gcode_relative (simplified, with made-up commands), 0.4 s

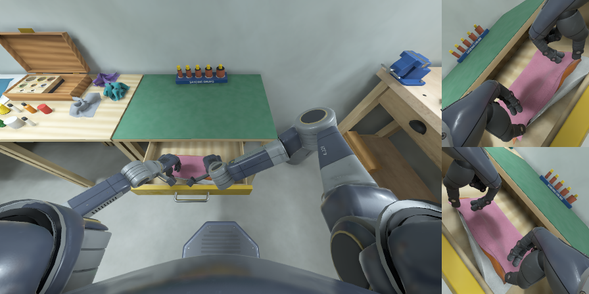R 399 53 755, 4 2 -100, 94 34 4, 16, tips 11 12 125, 22 45 123, 6 41 123, -10 40 64, -21 40 58. L 403 212 754, 3 -1 -100, -93 37 -4, 19, tips 11 -15 125, 22 -48 123, 6 -50 122, -10 -42 58, -22 -41 53. Base. Head 0 56. Camera 104 1 1399, 56 0 -83, 0 -100 0

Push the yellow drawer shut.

T1 G91 G1 X-4.0 Y1.3 Z27.0
T2 G91 G1 X-0.2 Y2.2 Z27.4 A0.0 B0.0 C0.0 S89.1
T2 M100 (thumb) -0.4 31.7 -0.8
T2 M100 (index) -0.1 -32.9 -1.0
T2 M100 (middle) -0.1 -33.7 -1.0
